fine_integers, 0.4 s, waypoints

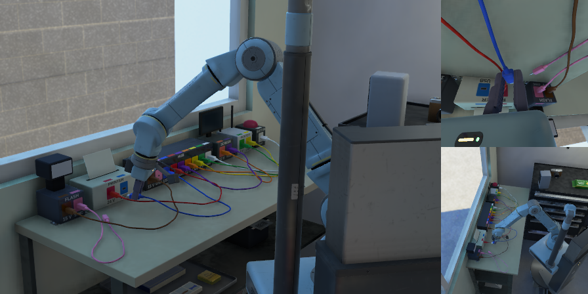R 370 473 59, 8 25 -97, -94 35 1, 16. Base. Camera -1134 526 651, 94 -17 -29, -18 -98 1
37001,47347,5906,-16662,23979,2312,1620,0,0,0

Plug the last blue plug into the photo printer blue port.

42110,47847,6003,-12738,25977,1755,46,2,0,-1
